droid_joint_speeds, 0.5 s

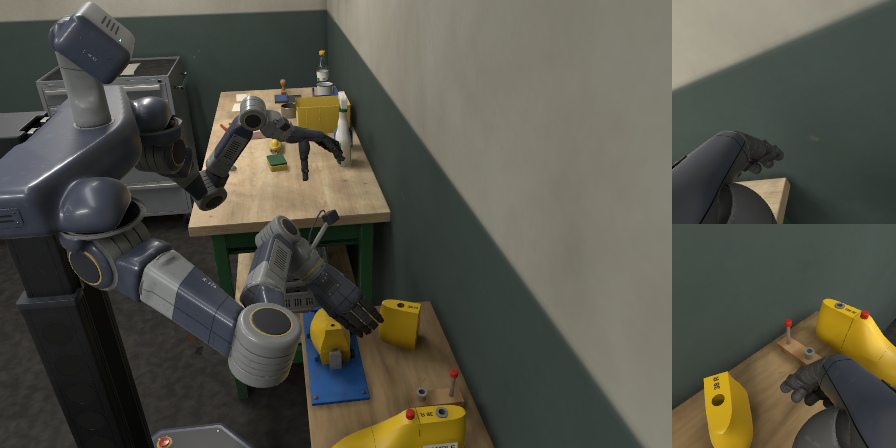R joints 32 75 -99 112 -152 97 -24, 507 -104 125, 48 34 -81, 47 -88 -9, 65, tips 15 13 126, 21 95 127, 4 91 125, -12 95 121, -28 96 107. L joints 70 48 -46 123 37 -94 38, 472 344 247, 33 -13 -93, -87 -43 -25, 96, tips 15 12 123, 21 -106 124, 4 -106 125, -13 -107 122, -28 -104 102. Torso joints 606. Base. Camera 365 -938 823, 9 86 -51, 99 -12 -2

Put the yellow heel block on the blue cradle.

[-0.61, 0.26, -0.16, -0.50, 0.41, 0.32, 0.84, 0.15, 0.000, 0.000, 0.000, -0.001, -0.008, 0.001, 0.000, 0.000, 0.000, 0.000, 0.000, 0.000, 0.000, 0.000, 0.000, -0.01, 0.02, 0.01, 0.00, 0.01, -0.01, 0.01, 0.00, 0.000, 0.000, 0.000, 0.000, 0.000, 0.000, 0.000, 0.000, 0.000, 0.000, 0.000, 0.000, 0.000, 0.000, 0.000, -0.005, 0.000, 0.000, 0.000]
